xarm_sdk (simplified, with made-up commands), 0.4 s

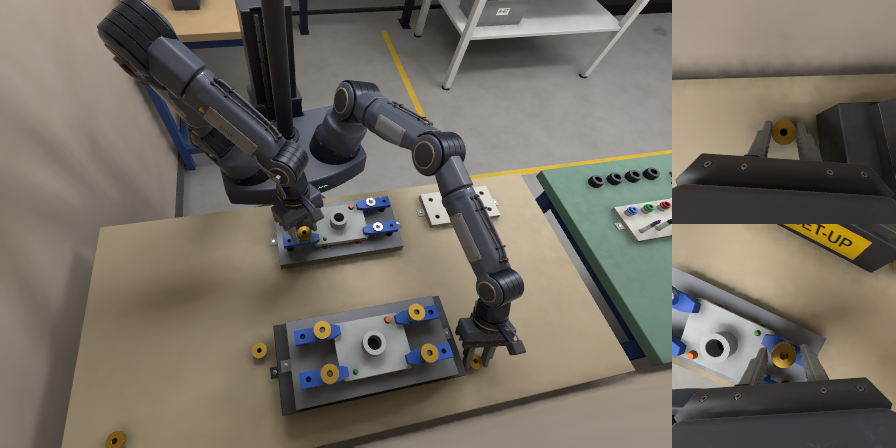R 388 -60 106, 19 7 -98, 36 -93 0, 46. L 797 233 21, 51 -14 -85, -28 -96 0, 33. Base. Camera 769 -155 833, -45 21 -87, 34 94 6
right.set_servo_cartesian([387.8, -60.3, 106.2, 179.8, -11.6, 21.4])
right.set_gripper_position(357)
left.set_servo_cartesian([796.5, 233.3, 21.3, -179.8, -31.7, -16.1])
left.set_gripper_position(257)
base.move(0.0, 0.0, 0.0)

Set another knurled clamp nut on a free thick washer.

right.set_servo_cartesian([408.4, -94.6, 134.9, 179.8, -13.1, 19.4])
right.set_gripper_position(419)
left.set_servo_cartesian([787.2, 231.9, 82.0, -179.9, -31.6, -16.1])
left.set_gripper_position(0)
base.move(0.1, -0.1, 0.0)
